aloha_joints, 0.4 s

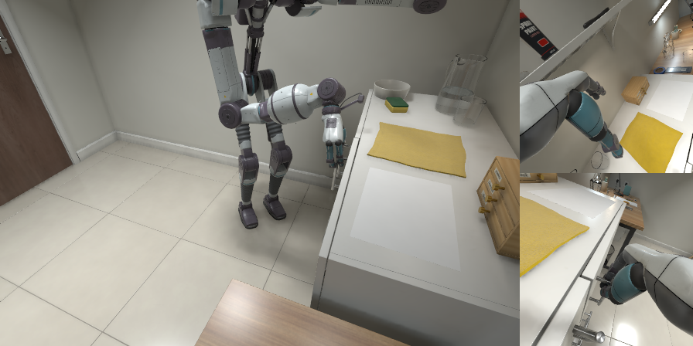R joints 32 -1 -39 107 -30 -97 82, 620 62 776, 19 18 -97, 70 -71 0, 0, tips 22 49 153, 29 62 154, 5 71 155. L joints 102 54 -44 121 58 -105 56, 668 263 1326, 17 2 -99, -98 -14 -17, 119, tips 22 14 152, 30 -130 154, 6 -130 154. Torso joints 487. Camera 1300 -513 1333, -76 30 -58, 38 93 -2
[1.775, 0.946, -0.770, 2.116, 1.015, -1.835, 0.981, 1.00, 0.022, 0.014, 0.152, 0.030, -0.130, 0.154, 0.006, -0.130, 0.154, 0.566, -0.011, -0.687, 1.869, -0.525, -1.686, 1.429, 0.00, 0.022, 0.049, 0.153, 0.029, 0.062, 0.154, 0.005, 0.071, 0.155, 0.487]

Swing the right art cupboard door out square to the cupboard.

[1.776, 0.945, -0.770, 2.118, 1.016, -1.837, 0.982, 1.00, 0.022, 0.014, 0.152, 0.030, -0.130, 0.154, 0.006, -0.130, 0.154, 0.512, 0.088, -0.680, 1.991, -0.452, -1.661, 1.364, 0.00, 0.026, 0.081, 0.138, 0.028, 0.043, 0.144, 0.007, 0.058, 0.149, 0.487]
